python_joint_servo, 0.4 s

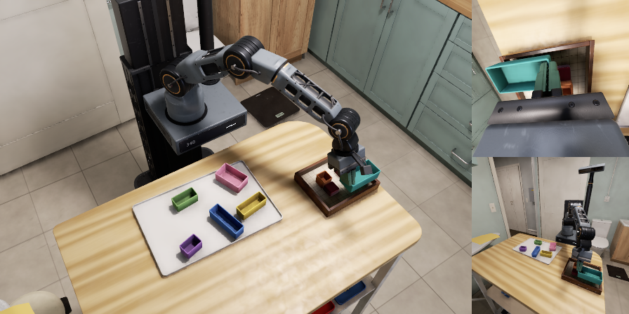R joints -23 48 62 -9 51 29, 662 234 959, 34 2 -94, -1 -100 -3, 2. Torso joints 467. Base. Camera 1104 -433 1930, -54 34 -77, 53 85 0
arm.servo_j([-0.404, 0.833, 1.083, -0.149, 0.897, 0.498])
arm.gripper.move(0.002)
torso.move(0.467)
base.move(0.000, 0.000, 0.000)

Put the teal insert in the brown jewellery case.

arm.servo_j([-0.400, 0.853, 1.109, -0.134, 0.848, 0.485])
arm.gripper.move(0.000)
